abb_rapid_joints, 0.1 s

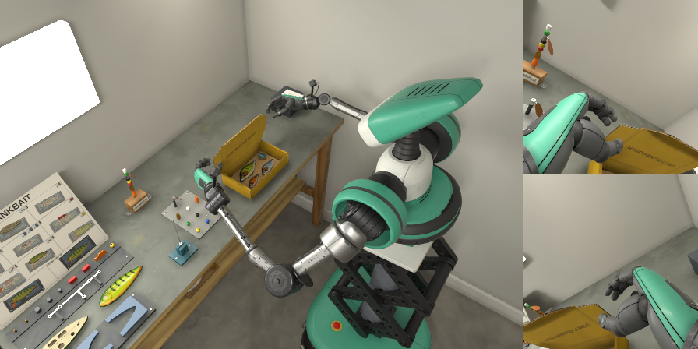R joints 34 37 -18 89 81 -34 43, 655 -180 169, 28 92 -26, 96 -30 -1, 30, tips 15 25 125, 24 69 125, 6 70 125, -10 40 66, -22 39 59. L joints 35 42 -22 90 83 -29 46, 651 187 168, 31 -92 -26, -95 -32 0, 29, tips 16 -25 124, 23 -69 126, 6 -69 126, -10 -40 66, -21 -39 60. Torso joints 244. Base. Camera -160 891 1230, 44 -53 -73, -79 -61 -4
T_ROB_R: MoveAbsJ [34.4,36.9,-17.6,88.8,80.7,-34.4,43.0], vmax, fine, tool0;
T_ROB_R: g_MoveTo 29.9;
T_ROB_R: Set_thumb [14.8,24.5,124.6];
T_ROB_R: Set_index [23.7,69.1,125.4];
T_ROB_R: Set_middle [6.0,69.6,125.2];
T_ROB_R: Set_ring [-9.6,40.5,66.3];
T_ROB_R: Set_little [-21.7,39.4,59.4];
T_ROB_L: MoveAbsJ [34.8,42.1,-22.1,90.3,83.1,-29.3,45.8], vmax, fine, tool0;
T_ROB_L: g_MoveTo 29.4;
T_ROB_L: Set_thumb [15.6,-24.8,124.4];
T_ROB_L: Set_index [23.4,-69.3,125.5];
T_ROB_L: Set_middle [6.2,-69.2,125.5];
T_ROB_L: Set_ring [-9.8,-40.3,66.1];
T_ROB_L: Set_little [-21.1,-39.3,59.8];
Set_torso [244.1];
Set_base [0.0,0.0,0.0];

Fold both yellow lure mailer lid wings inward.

T_ROB_R: MoveAbsJ [34.7,36.4,-18.2,88.9,79.5,-34.1,44.0], vmax, fine, tool0;
T_ROB_R: g_MoveTo 29.8;
T_ROB_R: Set_thumb [14.9,24.4,124.5];
T_ROB_R: Set_ring [-9.6,40.5,66.4];
T_ROB_R: Set_little [-21.5,39.4,59.4];
T_ROB_L: MoveAbsJ [35.8,41.2,-22.7,89.1,83.5,-29.8,44.8], vmax, fine, tool0;
T_ROB_L: g_MoveTo 29.1;
T_ROB_L: Set_thumb [15.4,-24.9,124.4];
T_ROB_L: Set_ring [-9.8,-39.8,66.7];
T_ROB_L: Set_little [-20.6,-39.2,59.3];
Set_base [0.2,0.0,0.0];
